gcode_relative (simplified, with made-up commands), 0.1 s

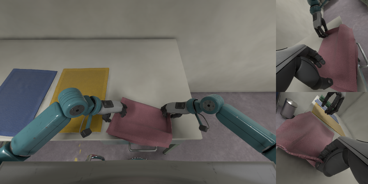R 362 -152 817, 4 11 -99, 32 94 11, 2, tips 17 40 122, 21 56 123, 4 59 124. L 326 98 893, -1 3 -100, -47 88 4, 44, tips 15 -18 125, 21 -76 126, 4 -76 126. Base. Head 0 57. Camera 114 0 1425, 54 0 -84, 0 -100 0

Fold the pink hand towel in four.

T1 G91 G1 X0.4 Y1.4 Z-0.8 A0.0 B0.0 C0.0 S0.1
T1 M100 (thumb) 0.2 2.2 -1.0
T1 M100 (index) -0.9 -1.3 -0.9
T1 M100 (middle) -0.5 -1.7 0.0
T2 G91 G1 X0.0 Y0.0 Z0.0 A0.0 B0.0 C0.0 S43.4
